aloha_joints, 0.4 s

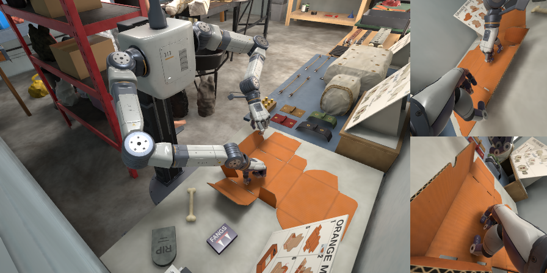R joints 62 33 -89 84 75 -34 -31, 570 -56 777, 22 -4 -98, 22 97 1, 19, tips 16 23 104, 17 70 105, 7 44 74, -10 41 66, -21 39 59. L joints 55 58 -85 125 24 -46 52, 468 132 859, 16 -7 -99, -81 56 -17, 27, tips 16 -18 106, 16 -76 108, 6 -44 74, -10 -40 66, -21 -39 59. Torso joints 708. Base. Camera 838 -639 1555, -51 56 -65, 77 64 -5
[0.962, 1.009, -1.490, 2.174, 0.417, -0.804, 0.900, 0.28, 0.016, -0.018, 0.106, 0.016, -0.076, 0.108, 0.006, -0.044, 0.074, -0.010, -0.040, 0.066, -0.021, -0.039, 0.059, 1.075, 0.569, -1.561, 1.465, 1.305, -0.597, -0.546, 0.20, 0.016, 0.023, 0.104, 0.017, 0.070, 0.105, 0.007, 0.044, 0.074, -0.010, 0.041, 0.066, -0.021, 0.039, 0.059, 0.708, 0.000, 0.000, 0.000]

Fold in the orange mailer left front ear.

[0.858, 1.004, -1.500, 2.091, 0.256, -0.752, 1.051, 0.29, 0.016, -0.017, 0.106, 0.016, -0.076, 0.108, 0.006, -0.044, 0.074, -0.010, -0.040, 0.065, -0.022, -0.040, 0.059, 1.050, 0.551, -1.570, 1.416, 1.339, -0.578, -0.605, 0.13, 0.017, 0.027, 0.105, 0.018, 0.066, 0.106, 0.007, 0.044, 0.069, -0.010, 0.040, 0.061, -0.020, 0.039, 0.055, 0.707, 0.000, 0.000, 0.000]
